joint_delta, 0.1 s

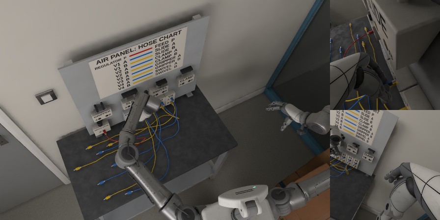R joints 63 96 -11 108 -71 81 -152, 455 -298 397, 16 24 -96, 94 27 23, 104, tips 9 -10 133, 25 112 135, 6 113 135, -11 113 131. L joints 93 60 -86 68 -96 89 -37, 747 333 103, 40 -24 -88, 29 -88 38, 0, tips 18 -40 123, 19 -62 124, 7 -48 68, -11 -46 61. Torso joints 528. Base. Camera -90 383 1598, 49 -11 -87, -17 -98 2

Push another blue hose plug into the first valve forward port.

R502499498499499501500500i500500500m500500500r500500500 L499496500491499497495500t505468482i507530479m500499500r500500500 B500500500
